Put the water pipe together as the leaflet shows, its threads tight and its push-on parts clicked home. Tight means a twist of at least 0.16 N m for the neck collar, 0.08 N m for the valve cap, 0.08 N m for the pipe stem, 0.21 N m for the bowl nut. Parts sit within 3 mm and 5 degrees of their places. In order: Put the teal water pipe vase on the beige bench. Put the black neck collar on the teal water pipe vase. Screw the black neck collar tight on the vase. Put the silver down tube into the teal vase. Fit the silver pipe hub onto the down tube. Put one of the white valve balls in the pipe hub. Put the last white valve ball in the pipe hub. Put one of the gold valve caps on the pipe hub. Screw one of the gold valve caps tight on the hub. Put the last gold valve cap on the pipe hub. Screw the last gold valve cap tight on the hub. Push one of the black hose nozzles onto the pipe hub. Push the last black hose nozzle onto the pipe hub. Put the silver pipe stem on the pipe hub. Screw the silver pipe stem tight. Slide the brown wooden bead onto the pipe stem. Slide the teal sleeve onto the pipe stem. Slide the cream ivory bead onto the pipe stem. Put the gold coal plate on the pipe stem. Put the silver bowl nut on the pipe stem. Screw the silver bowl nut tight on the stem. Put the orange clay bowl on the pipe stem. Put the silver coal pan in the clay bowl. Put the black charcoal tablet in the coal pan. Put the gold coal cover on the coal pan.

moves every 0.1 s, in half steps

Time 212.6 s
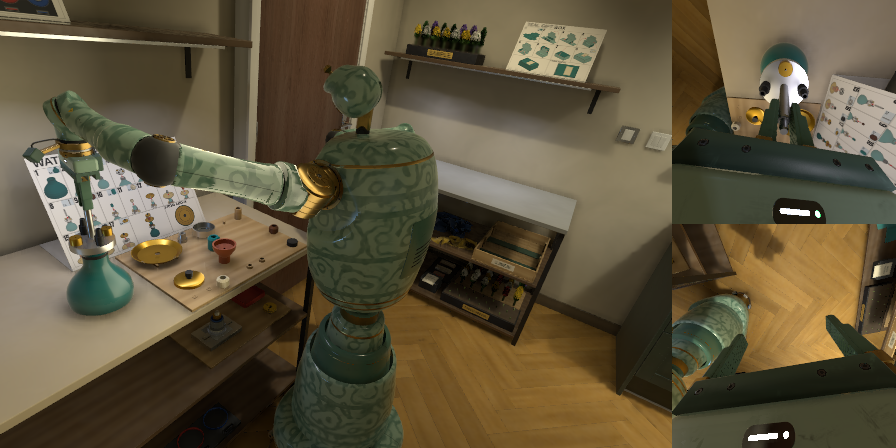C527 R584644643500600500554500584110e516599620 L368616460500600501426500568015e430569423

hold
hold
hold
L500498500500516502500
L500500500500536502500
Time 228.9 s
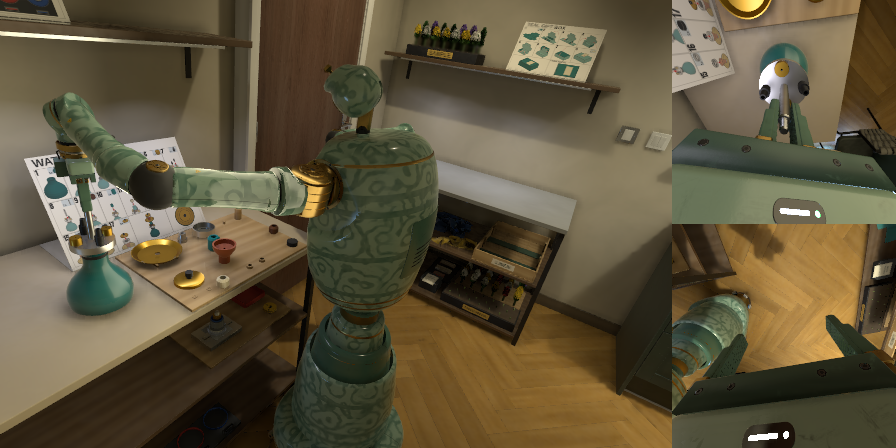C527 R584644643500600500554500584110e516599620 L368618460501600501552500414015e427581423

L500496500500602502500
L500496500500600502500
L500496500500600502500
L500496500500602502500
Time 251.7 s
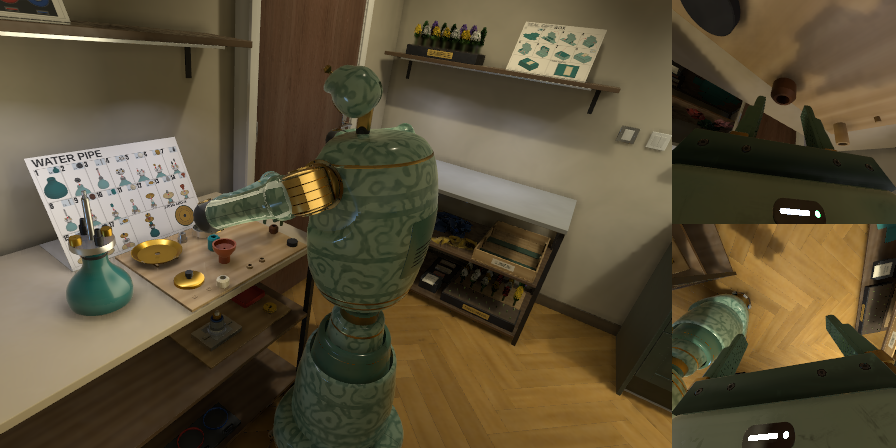C527 R584644643500600500554500584110e516599620 L465672576498589546400501496050e434626485

L506508499502500500500
L502510500
L500510498
L500510498
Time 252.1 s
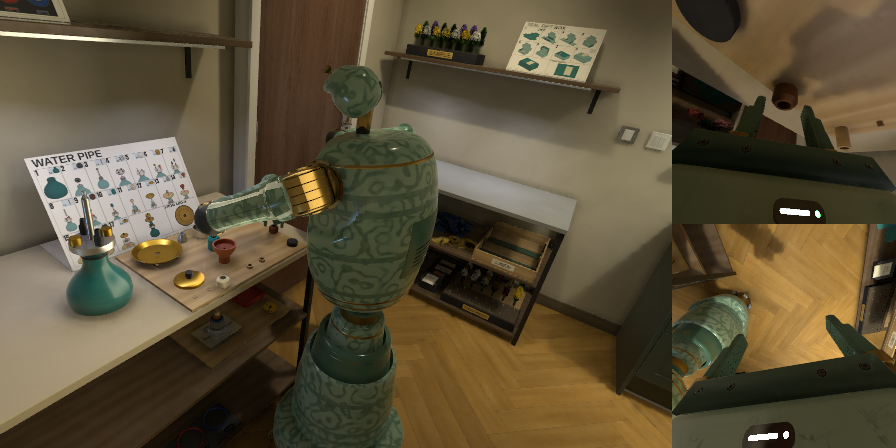C527 R584644643500600500554500584110e516599620 L465675576499588547400501496050e435627484

L502510500
L502510500
L500508500
L500506500
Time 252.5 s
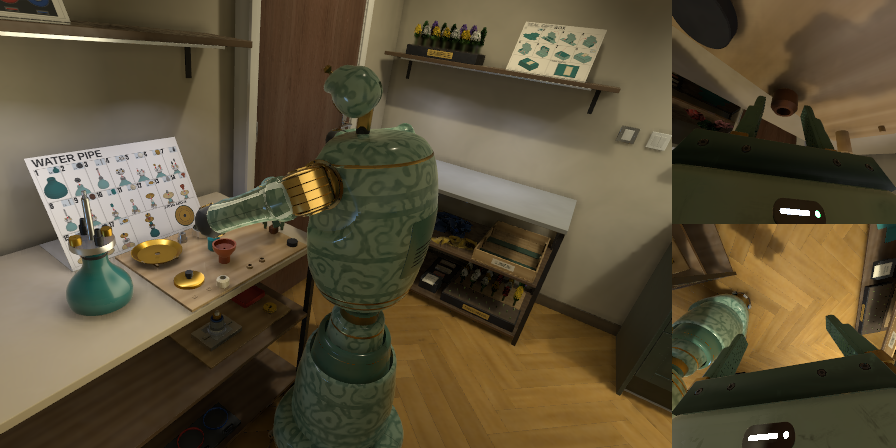C527 R584644643500600500554500584110e516599620 L465677576499588547400501496050e436629484

hold
hold
L500498498500500500460
L500498498500500500460
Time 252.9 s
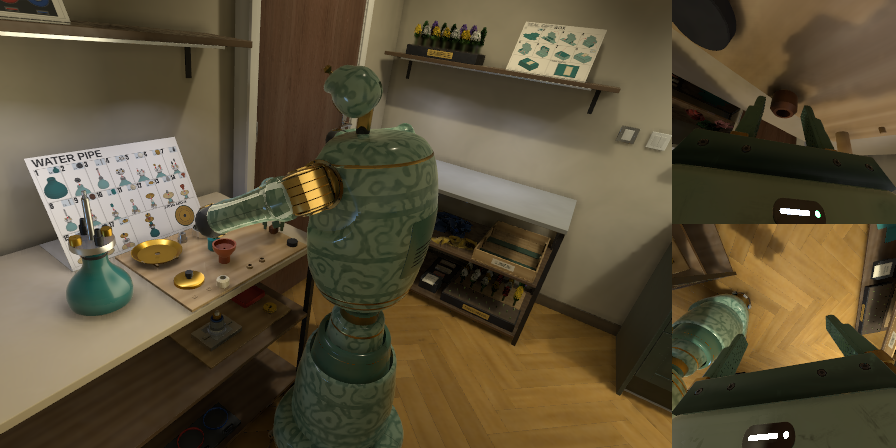C527 R584644643500600500554500584110e516599620 L465677576499588547400501496037e436629484

L500500500500500500460
L500500500500500502490
L502500500500500502490
L502500500500500500490
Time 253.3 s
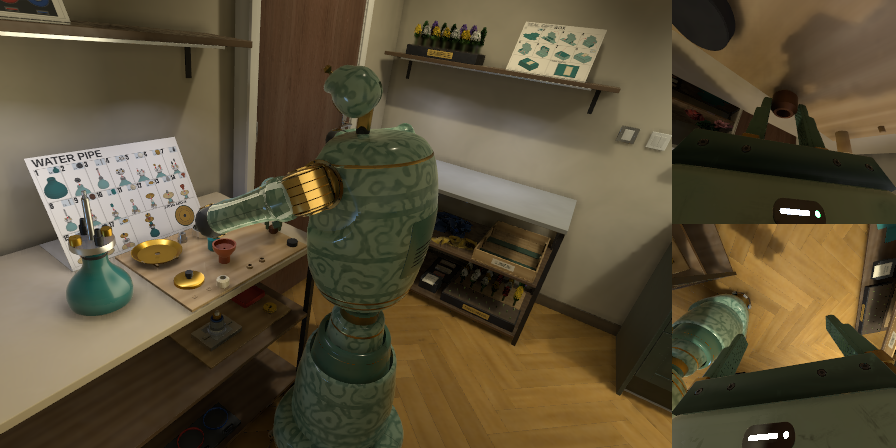C527 R584644643500600500554500584110e516599620 L465677576498588547400500496035e436629484

hold
hold
L500480498
L495460495500496500500
L481454480500492500500
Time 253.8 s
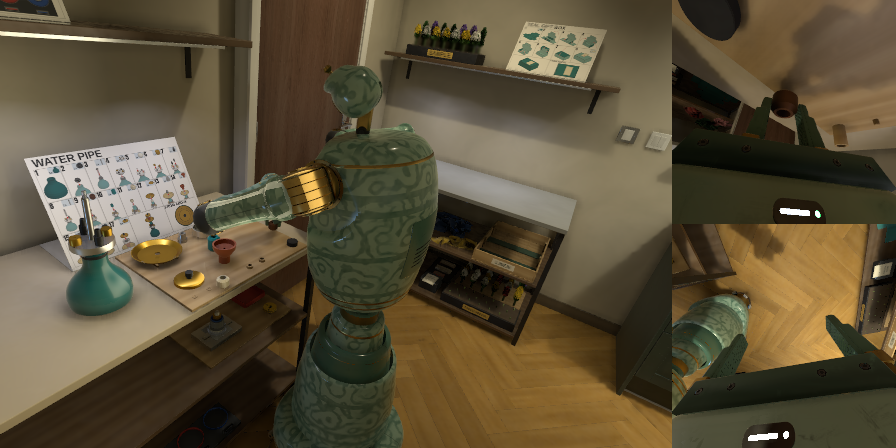C527 R584644643500600500554500584110e516599620 L464672575497588547400500494035e434627484

L465454461500488500500
L452454442500486500500
L441452432500484500500
L438452427500484500500
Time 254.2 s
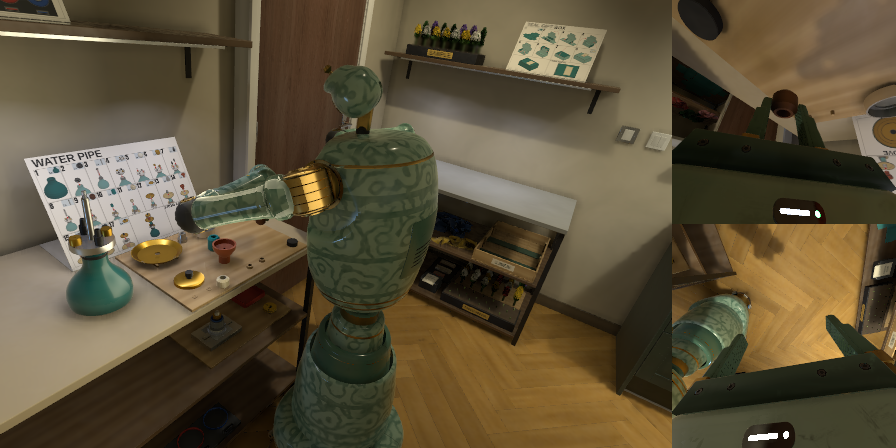C527 R584644643500600500554500584110e516599620 L453662562492588547401500483035e427620472

L438452425498484500500
L438450425498484500500e480464421
L436450426498484499500
L435452424500484498500
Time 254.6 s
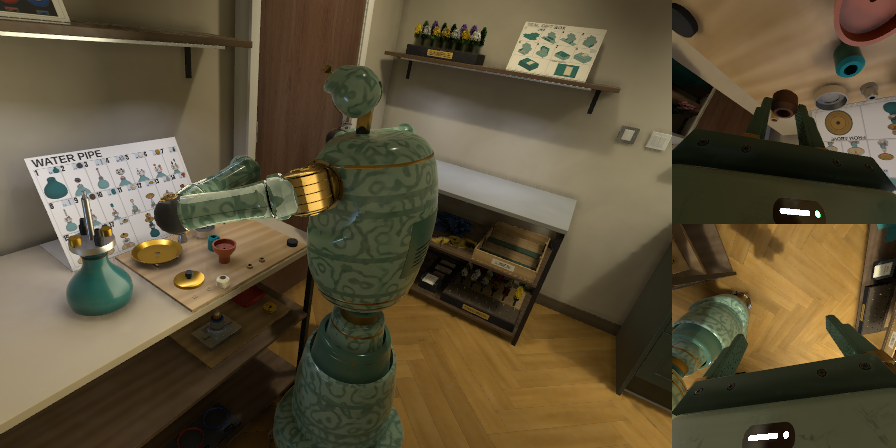C527 R584644643500600500554500584110e516599621 L439651545487588546404501471035e423612454

L436452426500482500500
L438450425498482500500
L436450426498484500500
L436450426500484500500
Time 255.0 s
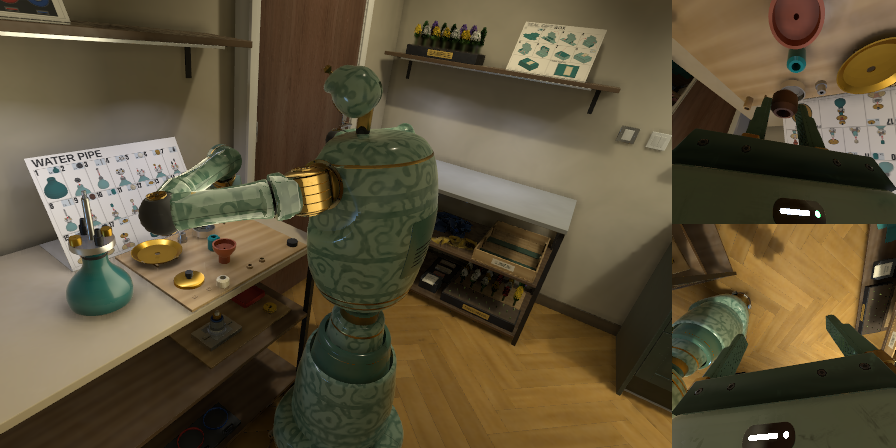C527 R584644643500600500554500584110e516599621 L425640529481588544409500459035e423603436

L438452425500484500500
L437450423498484500500
L435450424498484500500
L436450426500484500500
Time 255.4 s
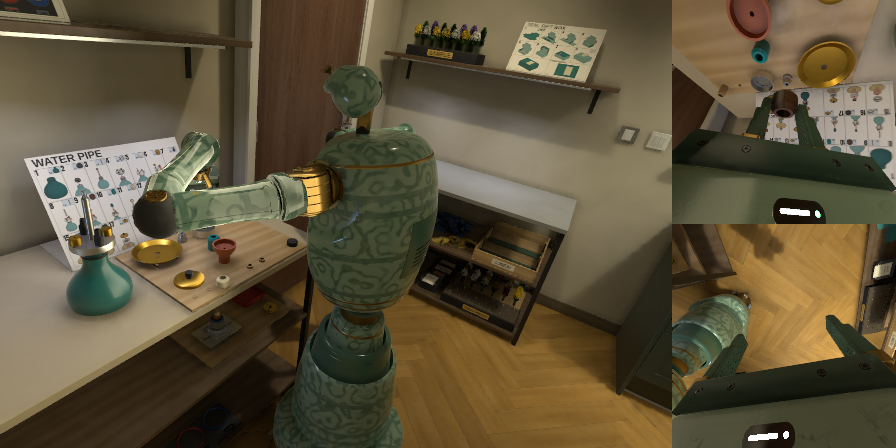C527 R584644643500600500554500584110e516599621 L411629512476588541414500449035e429595420

L438452425500484500500
L438450425500484500500
L438450425500482500500
L438452425498482500500
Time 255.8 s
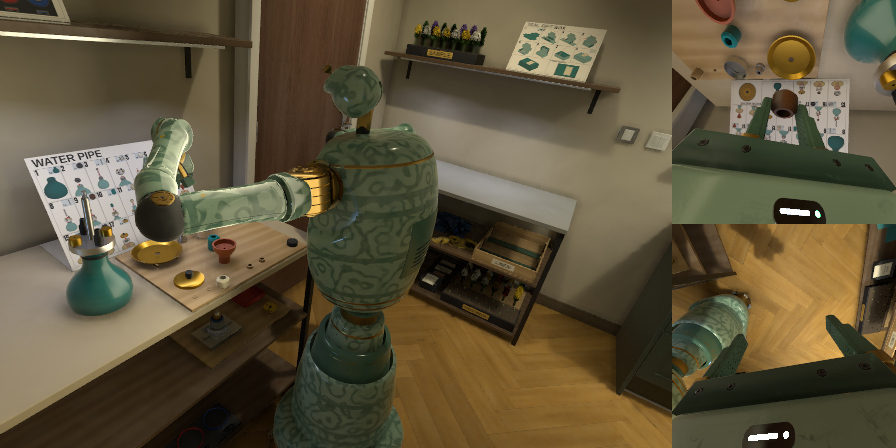C527 R584644643500600500554500584110e516599621 L397618496471588538421501438035e435590410

L438452425498484500500
L438452425500484500500
L438450425500484500500
L438450425500484500500
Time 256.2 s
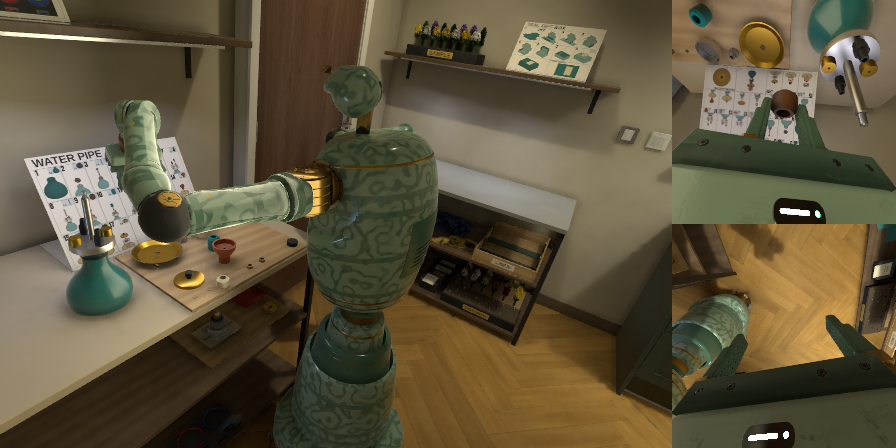C527 R584644643500600500554500584110e516599620 L383607479467588535429502429035e439588405

L440452427499484502500
L443454430499482502500
L447458437500482500500
L459470451500486500500
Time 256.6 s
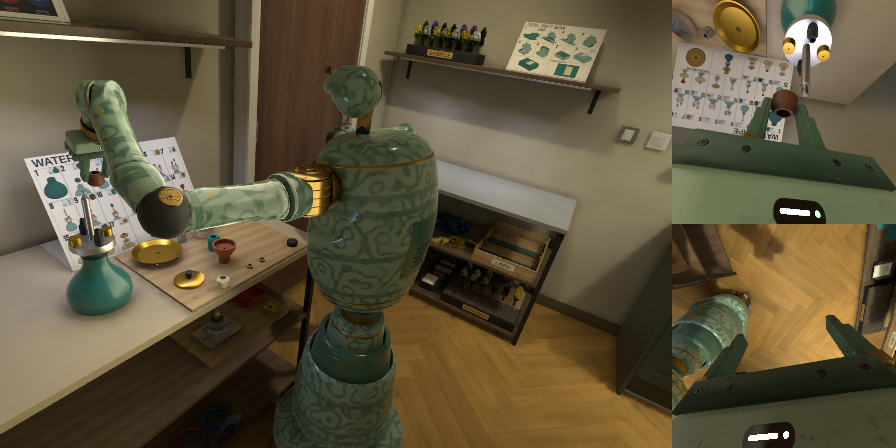C527 R584644643500600500554500584110e516599620 L371598464464588531438502421035e439586405

L470484462498488500500
L482500478499492502500
L492512492499496502500
L497512497
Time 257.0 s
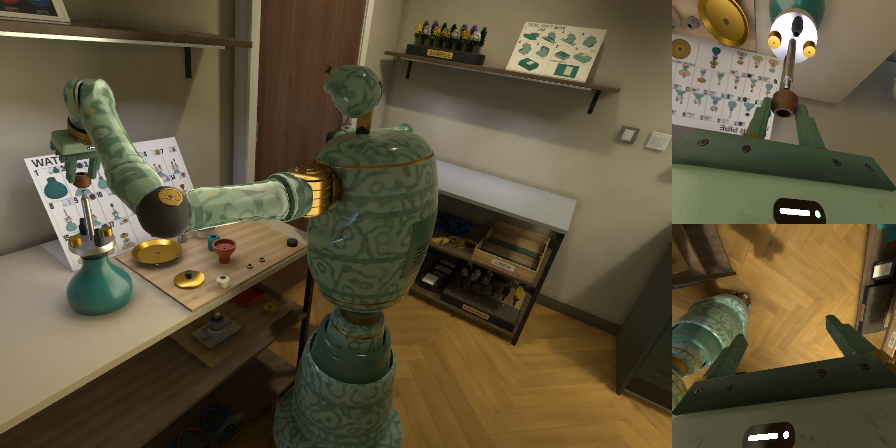C527 R584644643500600500554500584110e516599620 L367599460462588528442501418035e438586406

hold
L502500500
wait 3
L500500500
L500502500
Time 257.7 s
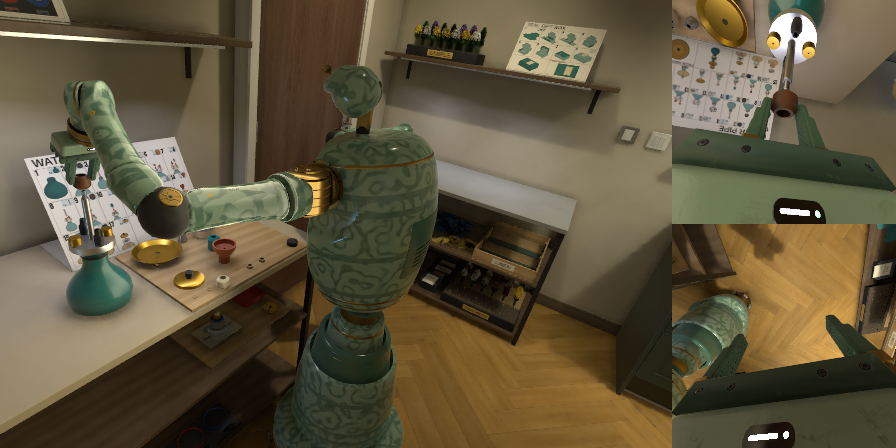C527 R584644643500600500554500584110e516599620 L367599460462588528442501418035e439586405

L502504500
L502504500
L502506501
L500508502
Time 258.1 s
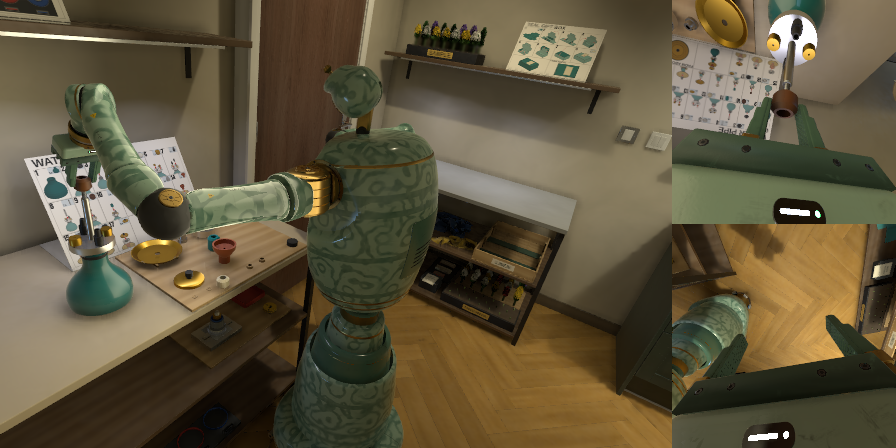C527 R584644643500600500554500584110e516599620 L367601460461588528442501418035e439586405

L500508500
L502510500
L502510500
L502508500
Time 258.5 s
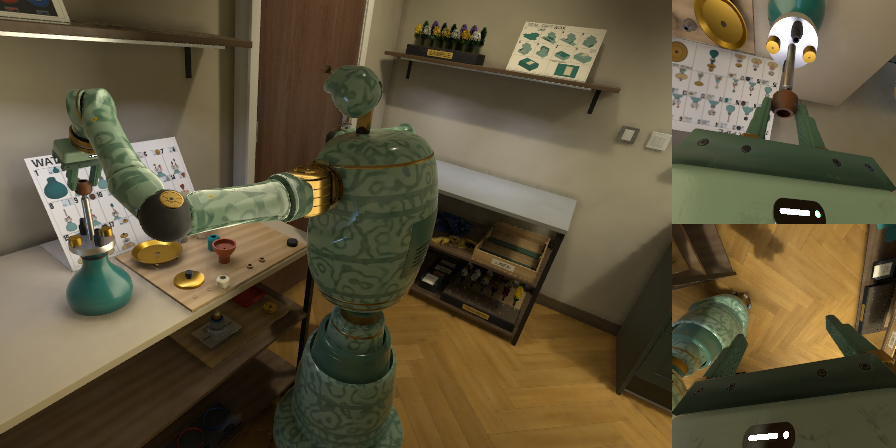C527 R584644643500600500554500584110e516599620 L367603460461588528442501418035e440587404

L500508498
L500510498
L502510500
L502510500
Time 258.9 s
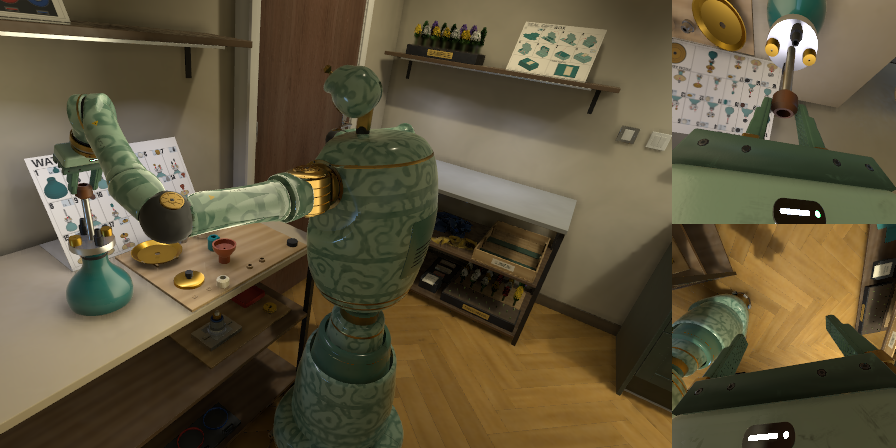C527 R584644643500600500554500584110e516599620 L367606460461588528442501418035e440587404

L502508500
L500508500
L500506500
hold
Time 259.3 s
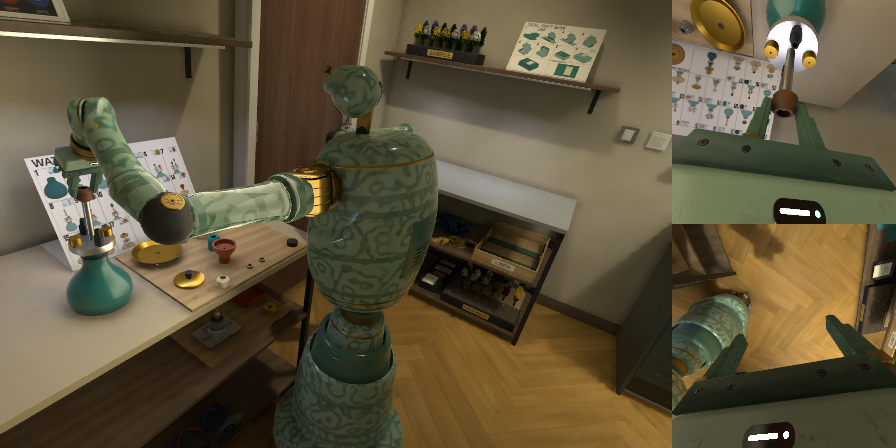C527 R584644643500600500554500584110e516599620 L367607460461588528442501418035e441587403

L502500500
hold
hold
L500518500
L500540500
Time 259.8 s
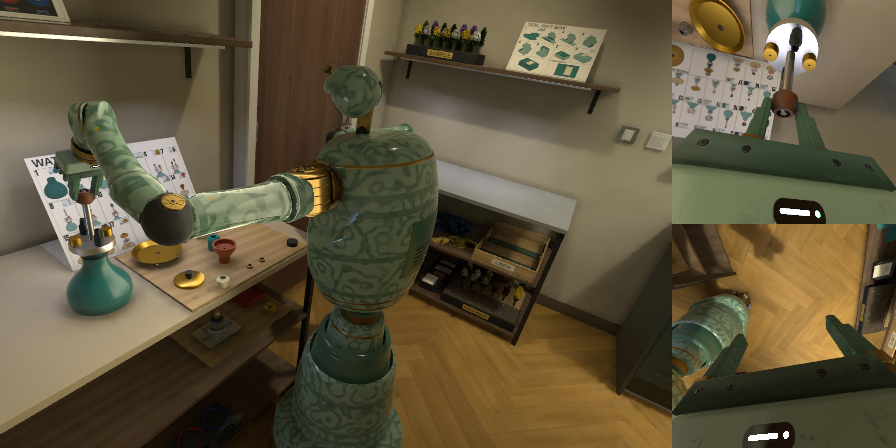C527 R584644643500600500554500584110e516599620 L367610460462588528442501418035e441588403

L502556500
L502562500
L502564500
L501562498
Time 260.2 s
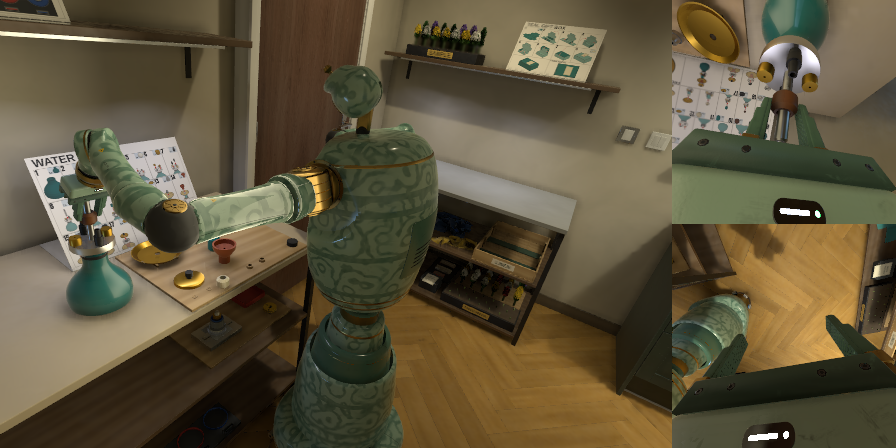C527 R584644643500600500554500584110e516599620 L367624460461588528442500418035e444589400

L500548498
L500532500
L502522500
L502514500
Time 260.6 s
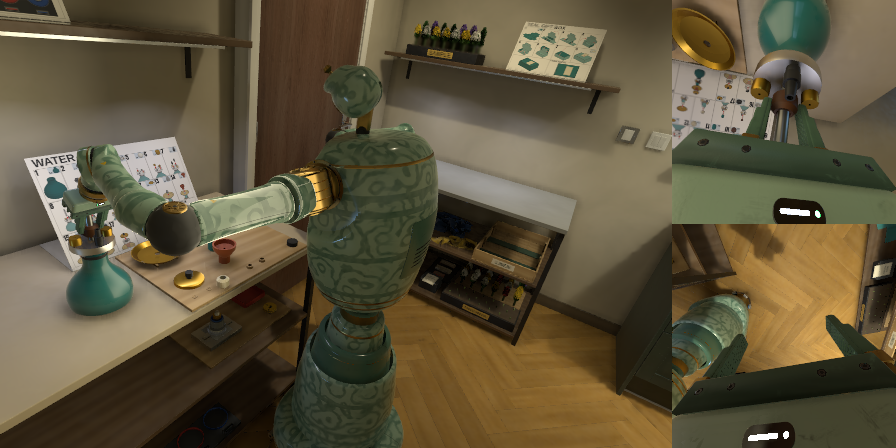C527 R584644643500600500554500584110e516599620 L367631460461588528442500418035e445590399

L502508500
hold
hold
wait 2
L500498498500500500510
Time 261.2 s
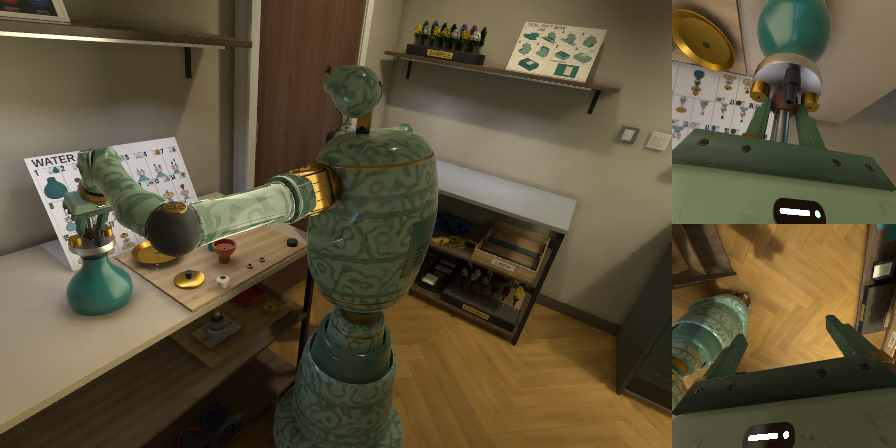C527 R584644643500600500554500584110e516599620 L367632460461588528442500418035e445590399

hold
hold
hold
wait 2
L509482496
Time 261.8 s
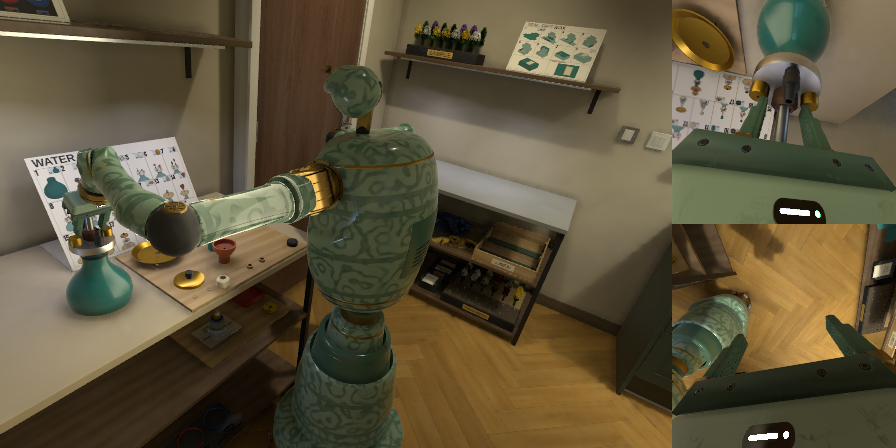C527 R584644643500600500554500584110e516599620 L367632460461588528442500418045e445590399

L518462489
L525444483
L531440484
L541452500
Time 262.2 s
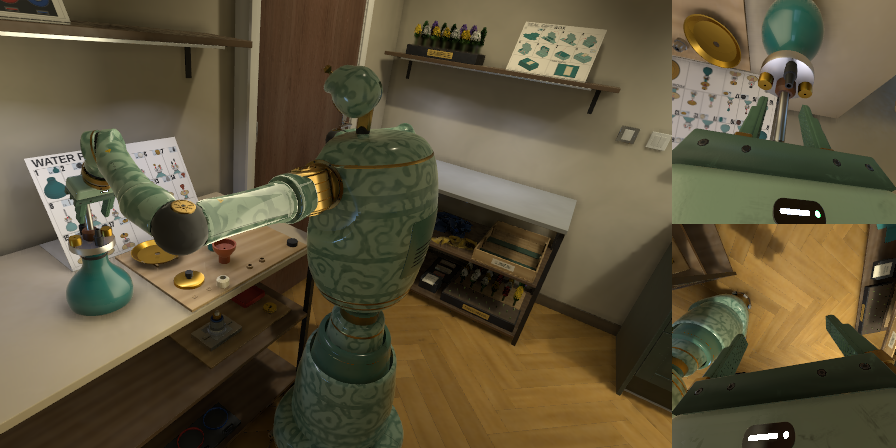C527 R584644643500600500554500584110e516599620 L373620457461588528443500418045e448587396

L551472520500502500500
L564486541500504500500
L576496557500504498509
L581496568
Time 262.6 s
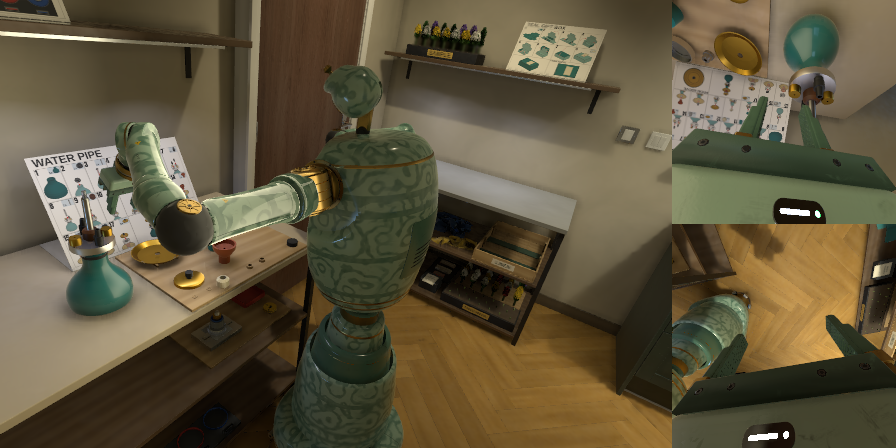C527 R584644643500600500554500584110e516599620 L388617467461588528441500419045e451586394

L580492572500502500500
L575490576502504500500
L572490581501504498500e454510537
L567490586500504498500e442506554
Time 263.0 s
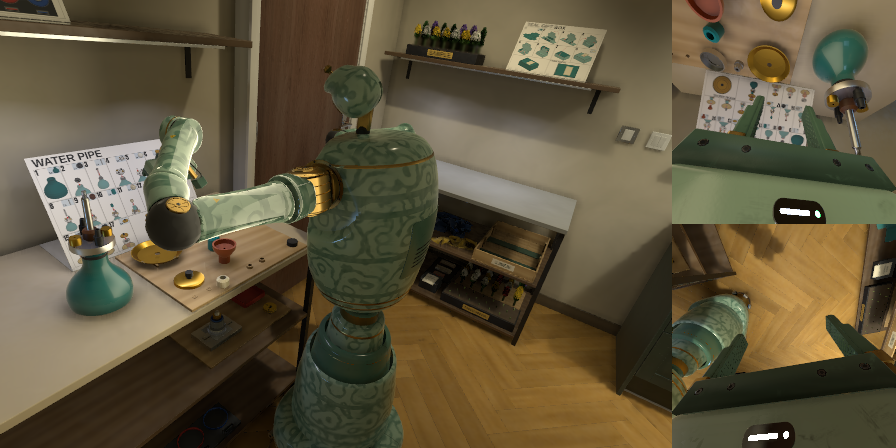C527 R584644643500600500554499584110e516599620 L405615484462588529439500421054e444588399

L560488590
L551488594500504500500
L544490598
L536494600501504498500
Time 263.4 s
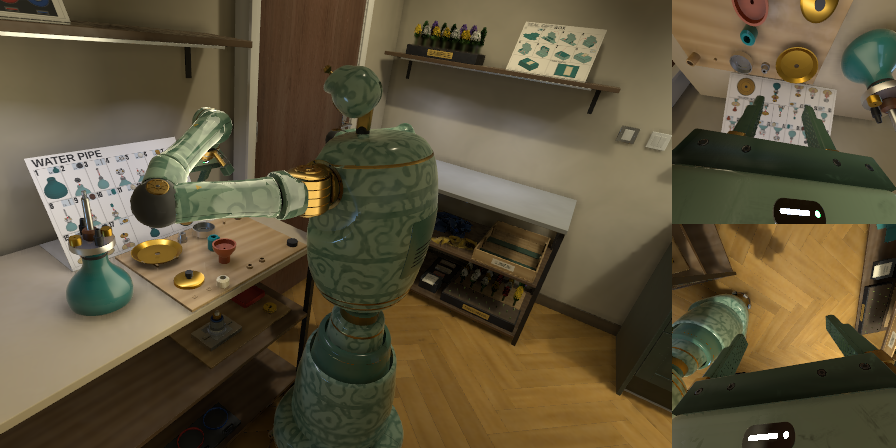C527 R584644643500600501554499584110e516599620 L415613506463588530437500422054e430588418

L528504600
L522528594500502500500
L518554580500504502500
L512580557
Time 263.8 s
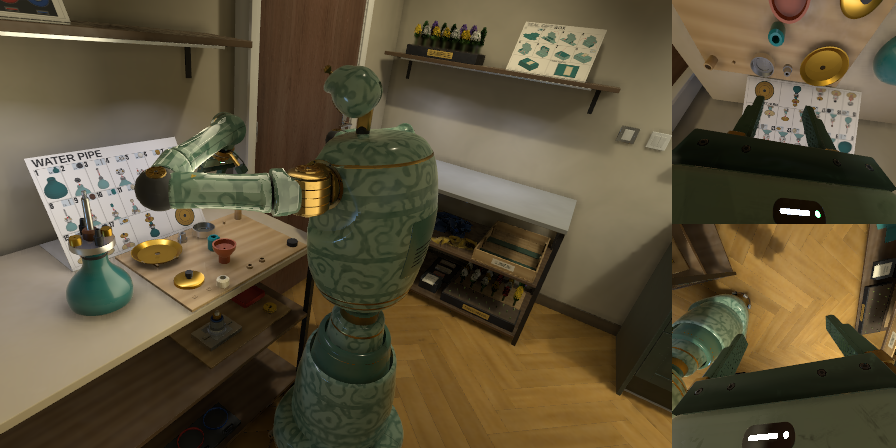C527 R584644643500600500554500584110e516599620 L420622525464588530436500423054e421590439

L505596538502502500500
L503602526502504500500
L502604522
L501604520502504500500
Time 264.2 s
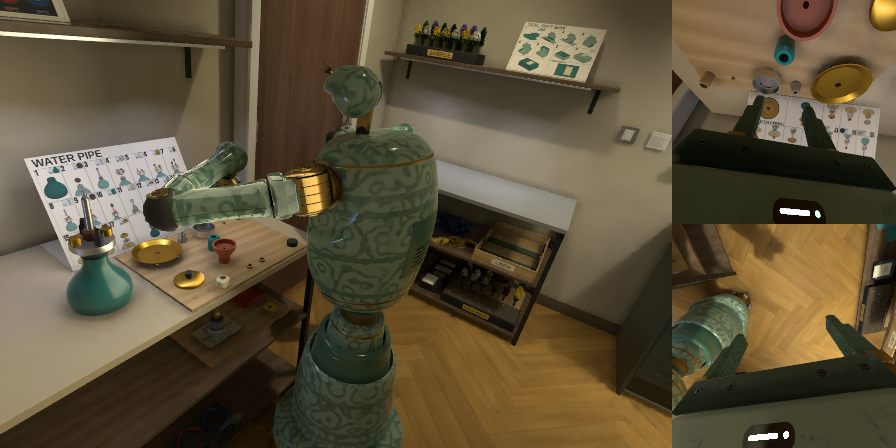C527 R584644643500600500554500584110e516599621 L420644531465589531434500425054e422605444

L501602518
L501592512500502502500
L502576508500504502500
L500554502
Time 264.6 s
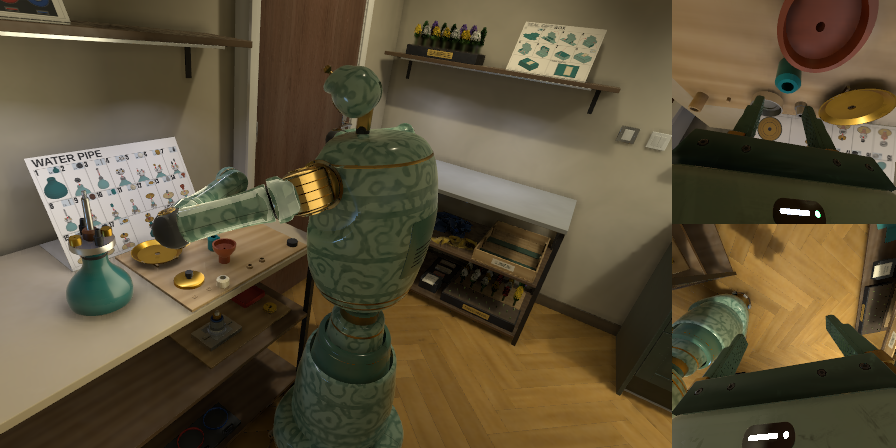C527 R584644643500600500554500584110e516599621 L420663534466588531433500426054e425616446

L500536498
L500518498
hold
hold
hold
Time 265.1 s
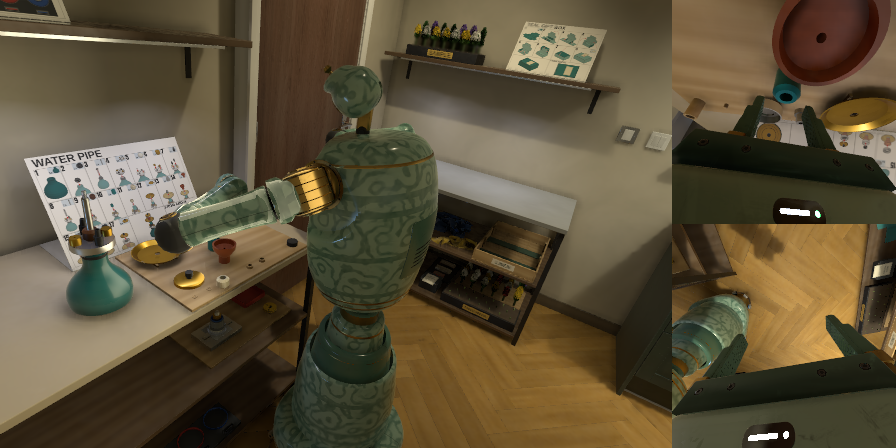C527 R584644643500600500554500584110e516599621 L420666534465588532432500426054e426619445

L501502498
L501506498
L500510498
L500510498
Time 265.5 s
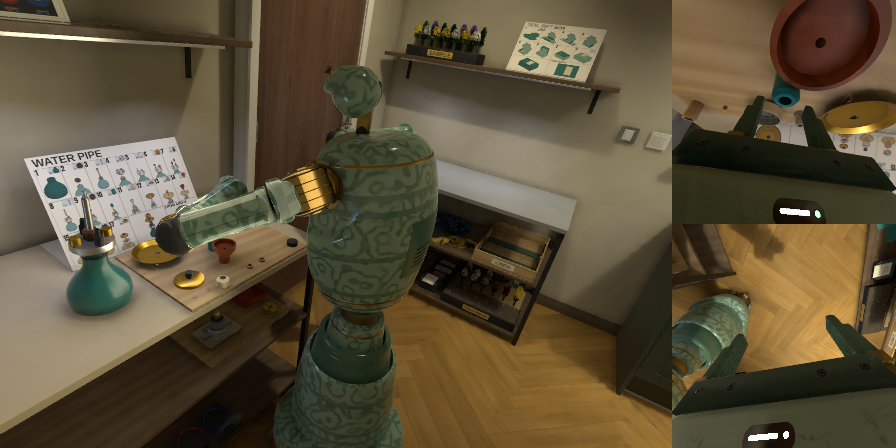C527 R584644643500600500554500584110e516599621 L420668534465588532432500426054e427620445

L500510498
L501510498
L502510500
L500510500
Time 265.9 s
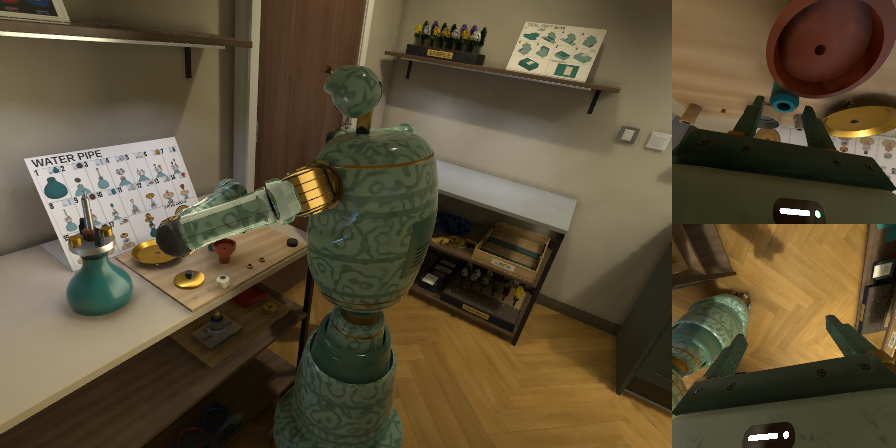C527 R584644643500600500554500584110e516599621 L420670534465588532432500426054e427621445

L500510500
L502510500
L502510500
L500510500
